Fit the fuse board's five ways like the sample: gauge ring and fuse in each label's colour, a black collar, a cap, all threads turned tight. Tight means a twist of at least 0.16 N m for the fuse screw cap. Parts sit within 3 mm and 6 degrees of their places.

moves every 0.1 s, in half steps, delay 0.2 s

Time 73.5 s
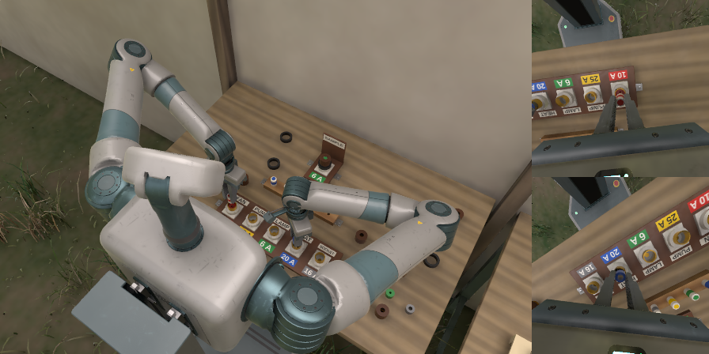C555 R513802406500600500473500596024e591728375 L461796442500600499418500557019e400692489

L501498496
hold
hold
hold
hold
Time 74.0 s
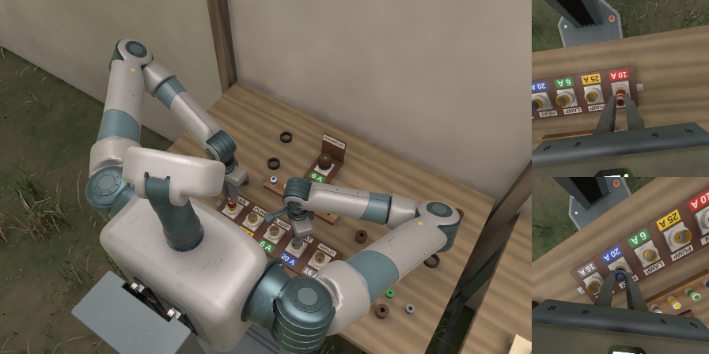C555 R514802406500600500473500596024e592728375 L461797442500600500418500557019e401692489

hold
R497502498 L497504498
R497504498 L495510496
R497506498 L495516496
R497508498 L497518498e494526501
R500510497 L498518499e491534498
R500510497 L501516498e491536498
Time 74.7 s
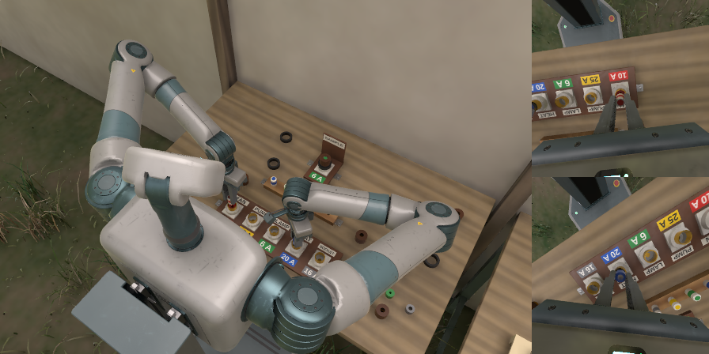C555 R513802406501600500473500596024e591728375 L461798442500600499418500557019e401693489

R500508497
L501504498
hold
hold
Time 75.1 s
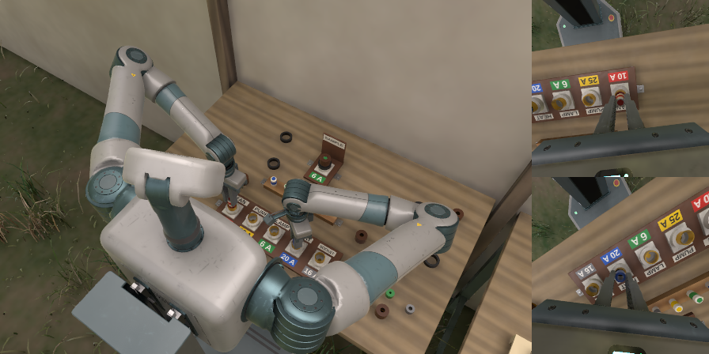C555 R513804405500600500473500596024e591730375 L461801442500600499418500557019e400698489

hold
R501504498 L500510497
R501508498e501496498 L500518497
R501508498e501496498 L500520497
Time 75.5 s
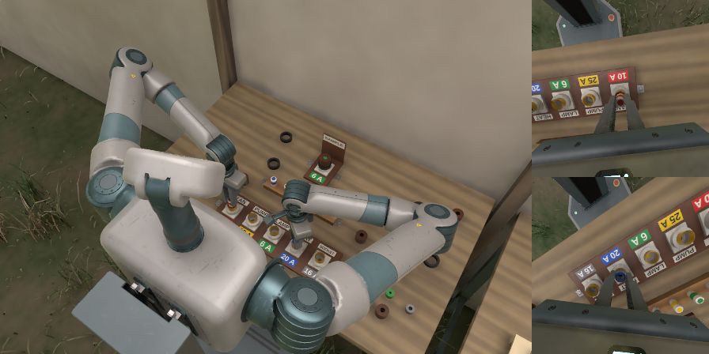C555 R513804405500600500473500596024e591730375 L461801442500600500418500557019e399699489

R500506497500500500514 L500514497500500500513
hold
hold
L500500497
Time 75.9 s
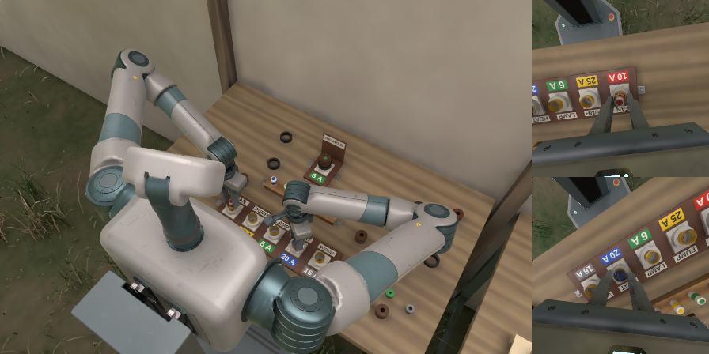C555 R513806406500600500473500596037e591730375 L461804442500600499418500557030e400701489

R501494498 L500494497
R502474497 L500474497
R512454491500500500506 L503450500503500500506
R539450472 L520442510
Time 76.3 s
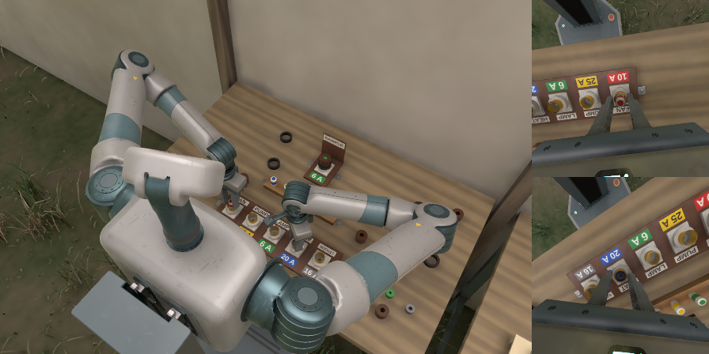C555 R513806405500600500473500596038e591730375 L461804442500600499418500557032e400701489

R575462450 L543452526
R611480427 L579472549500500500500
R636496411e593464336 L608490569e570476501
R649506403e589460311 L631502585e589486503
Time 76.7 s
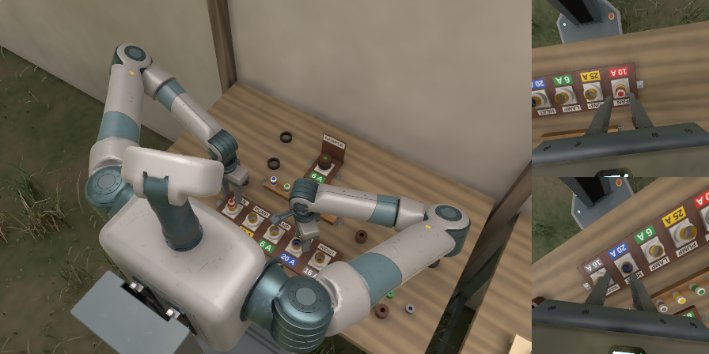C555 R520799401501600500473500596044e596725370 L464797445500600500418500557038e400696489

R653510402e578456297 L636510589e597494500
R652512400e560458290 L626510583
R652512400e541454291 L607510571
R652512400e524454290 L573514550
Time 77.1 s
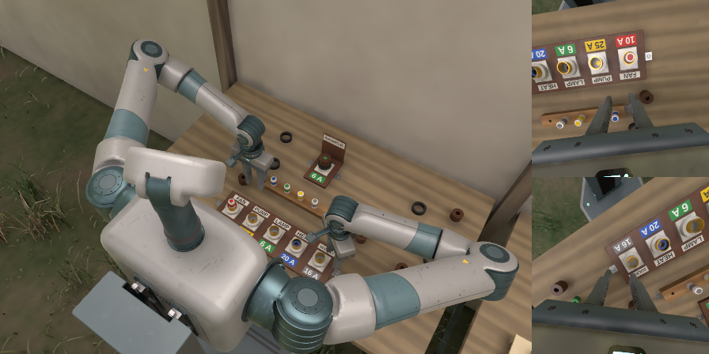C555 R543800387500600500473500596044e610720343 L484797458499600500418500557038e412693489

R652512400e508452298 L545518530
R650512399e492454309 L520520513
R649510401e479458329 L508516506
R637510409e475462351
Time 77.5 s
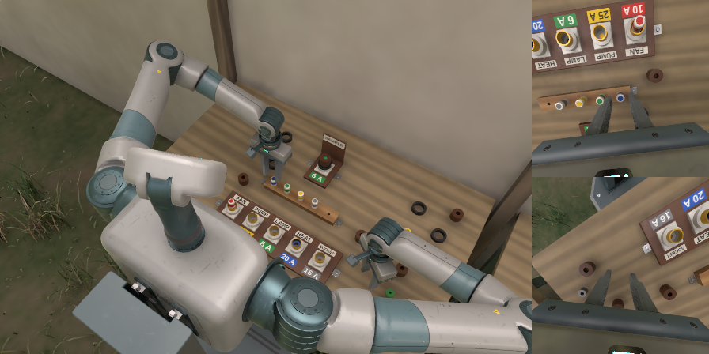C555 R564802373500600500473500596044e615712309 L495799465499600500418500557038e422694489

R621510420
R587512444 L497502500
R556516465
R526516483
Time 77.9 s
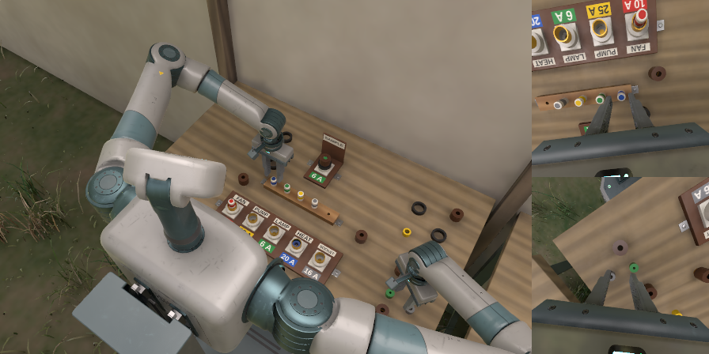C555 R589804357500600500473500596044e612706283 L497801466500600500418500557038e424696489

R509516492
hold
hold
hold
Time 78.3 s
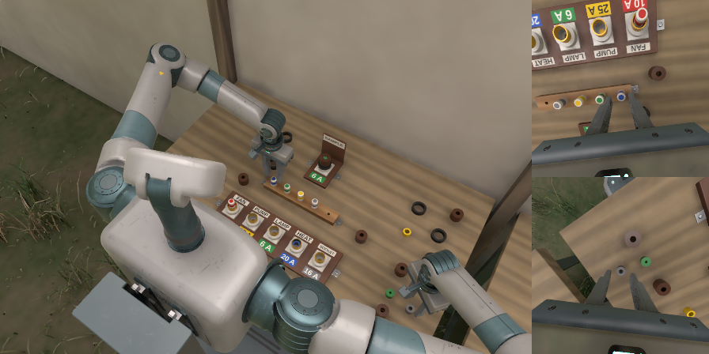C555 R594807354500600500473500596044e610705278 L497802466500600500418500557038e424696489

hold
R497498500
hold
R496498502 L496498502
L494498501
R496498502
hold
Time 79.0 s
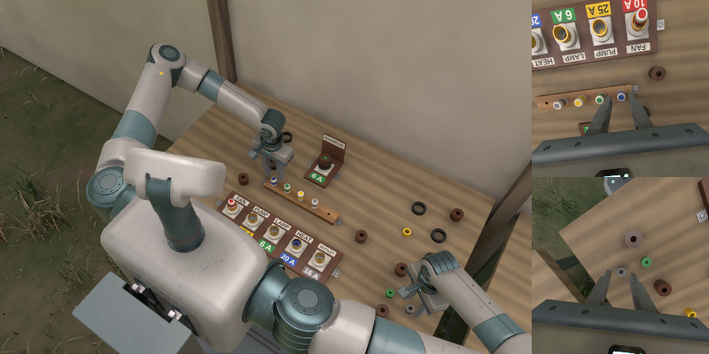C555 R594808354500600500473500596044e610706278 L497802466500600500418500557038e424696489

hold
L497500500
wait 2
R494512501 L496512499
R494526501 L494526501
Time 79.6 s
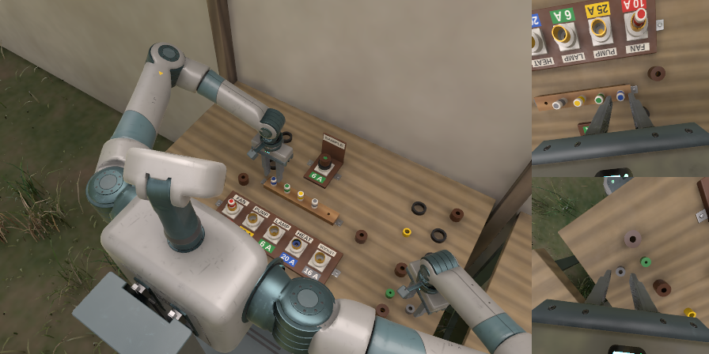C555 R594808355500600500473500596044e610706279 L496802466500600500418500557038e423696489

R494538501 L494536501
R497538500 L497538500
R497530500 L498528499
R498518499 L498518499
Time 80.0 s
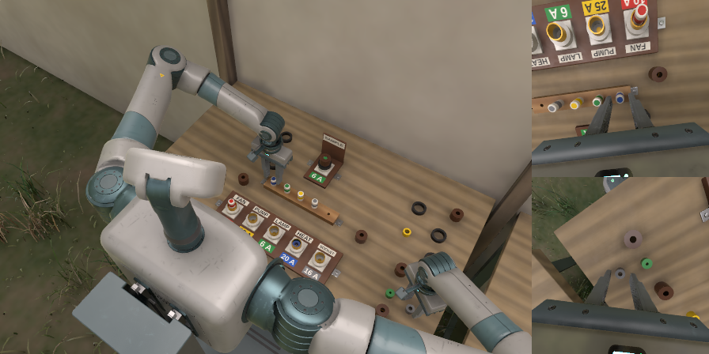C555 R594811355500600500473500596044e610707280 L496805466500600500418500557038e424698489

hold
hold
hold
hold
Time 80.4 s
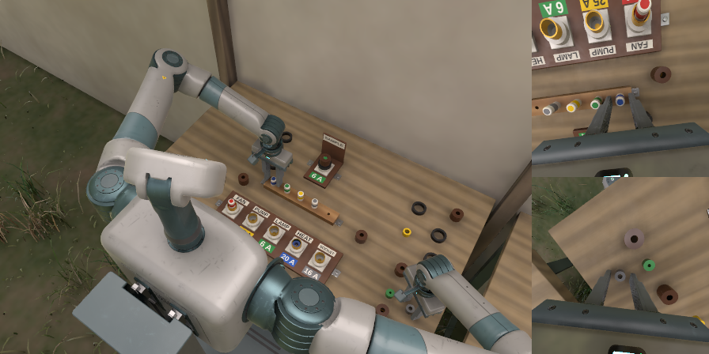C555 R594815355500600500473500596044e611708281 L496809466500600500418500557038e424701488

R497498500500500500460 L497500500500500500461
R497498500500500500460
R497498500500500500460
hold
hold
